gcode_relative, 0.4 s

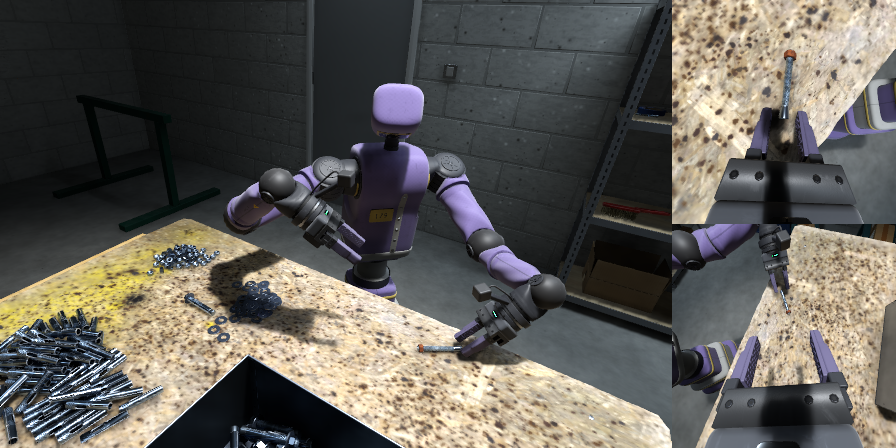R 380 -178 207, 35 74 -57, 92 -38 7, 58. L 467 32 23, -12 -69 -72, -98 18 0, 28. Camera 932 -353 560, -86 21 -47, 22 97 4

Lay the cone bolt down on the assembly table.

T1 G91 G1 X-0.1 Y-0.3 Z0.0
T2 G91 G1 X-6.9 Y20.8 Z63.5 A-0.3 B0.1 C0.1 S64.6
